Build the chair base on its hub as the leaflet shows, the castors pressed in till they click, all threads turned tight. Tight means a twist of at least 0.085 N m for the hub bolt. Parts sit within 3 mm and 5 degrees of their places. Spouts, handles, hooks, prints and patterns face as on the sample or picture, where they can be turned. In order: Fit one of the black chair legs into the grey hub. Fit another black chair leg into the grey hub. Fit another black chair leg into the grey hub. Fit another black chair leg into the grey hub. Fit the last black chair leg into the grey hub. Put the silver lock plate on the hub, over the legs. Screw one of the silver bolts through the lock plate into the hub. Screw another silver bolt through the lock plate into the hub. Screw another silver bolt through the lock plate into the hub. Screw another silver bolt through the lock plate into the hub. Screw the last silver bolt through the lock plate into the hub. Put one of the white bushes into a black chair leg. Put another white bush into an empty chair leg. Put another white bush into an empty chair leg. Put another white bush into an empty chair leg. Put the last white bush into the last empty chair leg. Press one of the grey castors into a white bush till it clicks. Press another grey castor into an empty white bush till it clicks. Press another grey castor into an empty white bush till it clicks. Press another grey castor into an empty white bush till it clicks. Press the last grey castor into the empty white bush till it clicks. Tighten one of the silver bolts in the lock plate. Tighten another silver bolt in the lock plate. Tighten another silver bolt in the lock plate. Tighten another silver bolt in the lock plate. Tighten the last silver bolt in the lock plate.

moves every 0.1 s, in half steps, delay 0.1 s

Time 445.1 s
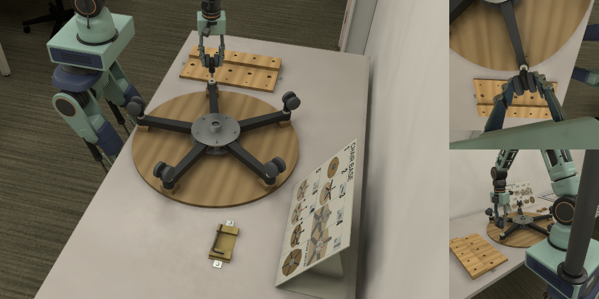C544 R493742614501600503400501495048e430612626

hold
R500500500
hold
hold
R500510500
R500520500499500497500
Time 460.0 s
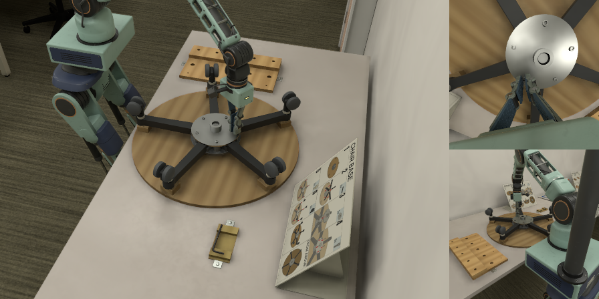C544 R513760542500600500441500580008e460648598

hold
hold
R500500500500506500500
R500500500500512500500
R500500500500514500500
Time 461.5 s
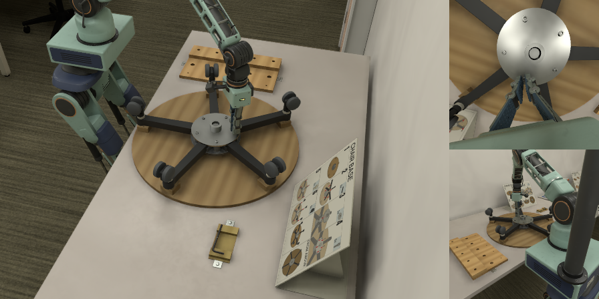C544 R513760542500600500469500595008e461649600

R500500500500516500500
hold
R500500500500504500500
hold
hold
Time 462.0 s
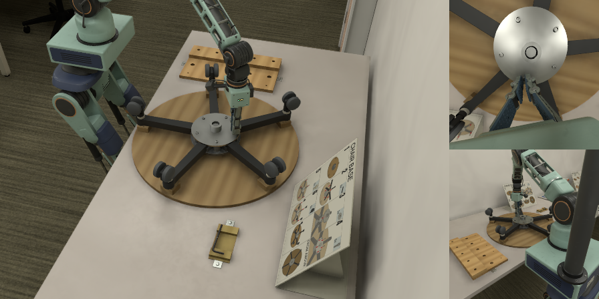C544 R513760542501600500479500598008e462649600

R500500500500508500500
R500500500500514500500
R500500500500516500500
R500500500500516500500
R500500500500516500500
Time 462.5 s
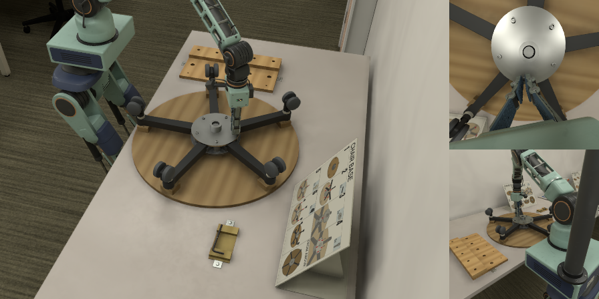C544 R513760542501600500487500599008e462649601

R500500500500516500500
R500500500500516500500
R500500500500518500500
R500500500500518500500
R500500500500516500500
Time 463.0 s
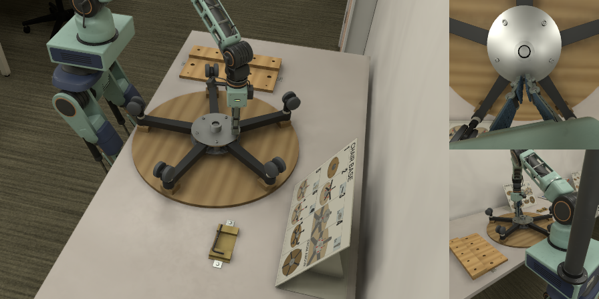C544 R513760542501600500501500600008e462649601

R500500500500516500500
R500500500500516500500
hold
R500500500500506500500
hold
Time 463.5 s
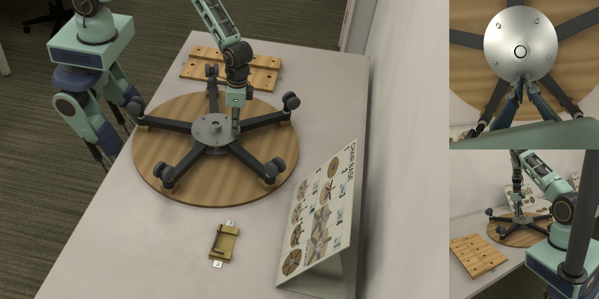C544 R513760542501600500511500599008e463650602

R500500500500502500500
R500500500500502500500
R500500500500506500500
R500500500500510500500
R499500502500514500500
R499500502500516500500
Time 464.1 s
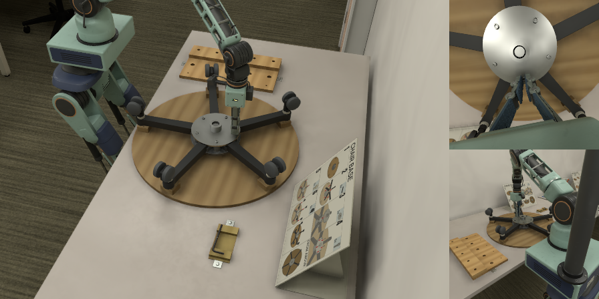C544 R513760542501600500515500599008e463650602

R500500500500514500500
R500500500500512500500
R500500500500510500500
hold
hold
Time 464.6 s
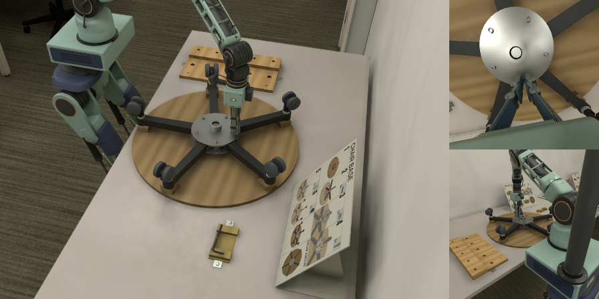C544 R513760542501600500525500597008e463650603

R500500500500502500512
hold
hold
hold
R500498500
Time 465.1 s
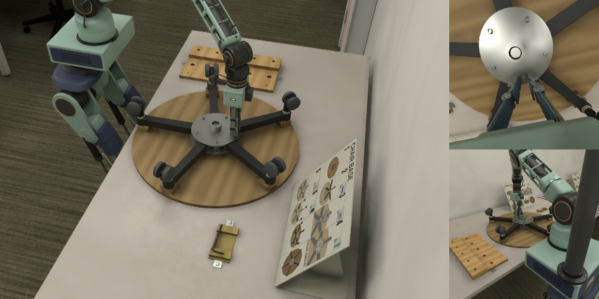C544 R513760542501600500526500596020e464650603

R500488500e501498506
R497478498e499492506
R480474483500510500500e491486499
R459478467500520500500
R443490455502526501500
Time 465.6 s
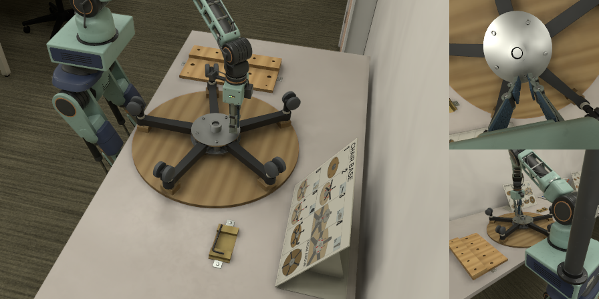C544 R511756540501600499529500596020e463648604

R439500450500528500500
R452512463500522500500
R471518479500514500500
R487514490
R496506495499502502500
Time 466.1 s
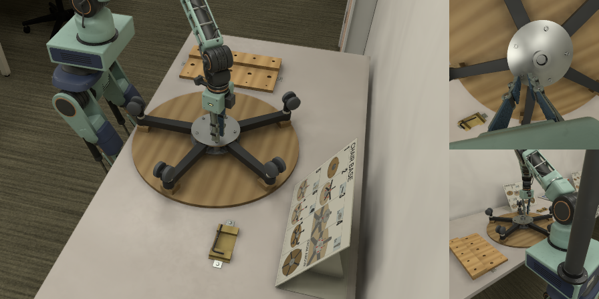C544 R498757530501600500548500588020e459647598

R500502500
hold
R500500500
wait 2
R500508500500500500496
R500514500
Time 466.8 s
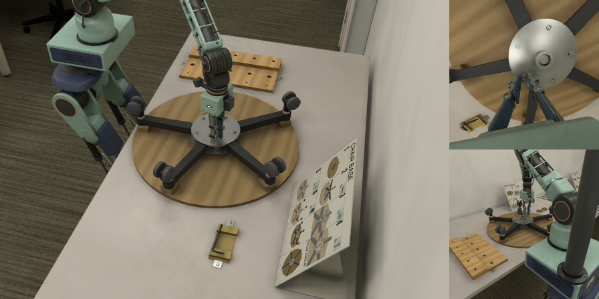C544 R498758530500600499549500587020e460647598

R500512500
R500506500
hold
hold
R500500500501500498484
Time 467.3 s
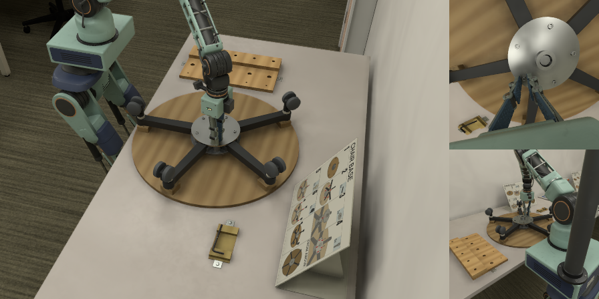C544 R498760530500600499549500587016e460649598

hold
hold
hold
hold
hold
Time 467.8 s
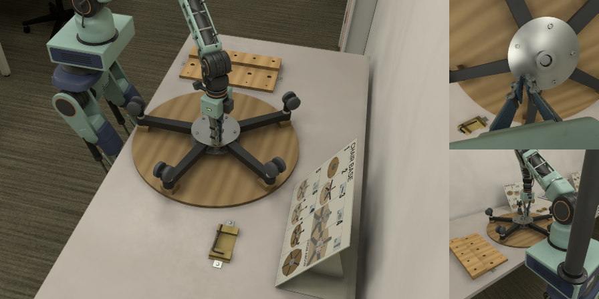C544 R498760530501600500549500587008e460648597

hold
hold
R500500500500508500500
R500500500500514500500
R500500500500516500500
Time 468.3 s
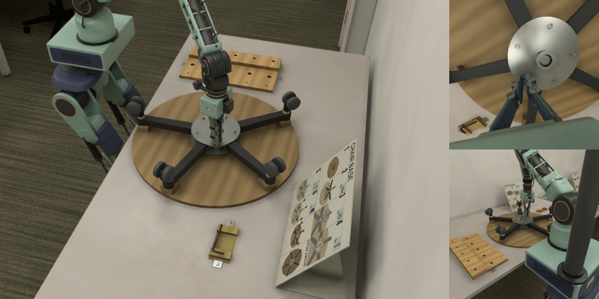C544 R498760530501600500551500586008e460648597

R502500501500516500500
R502500501500516500500
R500500500500514500500
R500500500500510500500
hold
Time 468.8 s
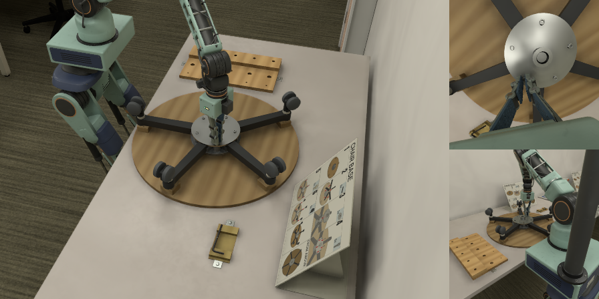C544 R498760530501600500562500578008e461649598

hold
R500500500500506500500
R500500500500512500500
R502500501500516500500
R502500501500516500500
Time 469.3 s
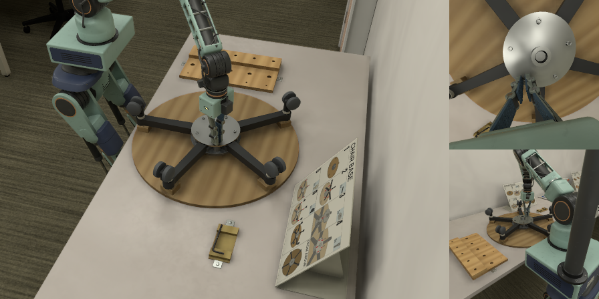C544 R498760530501600500567500575008e461649598

R502500501502516501500
R500500500500516500500
R500500500500516500500e506506509
R500500500500516500500
R502500501500516500500
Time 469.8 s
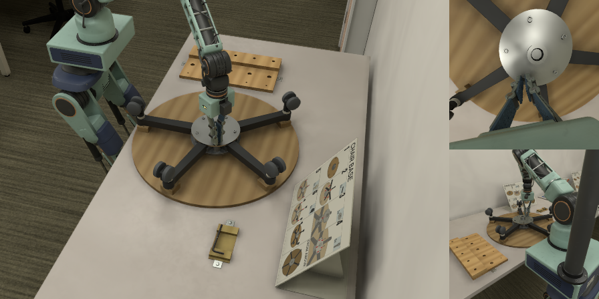C544 R498760529501600500576500564008e462650599

R502500501500516500500
R502500501500516500500
R502500501500516500500
R502500501500516500500
R502500501500514500500
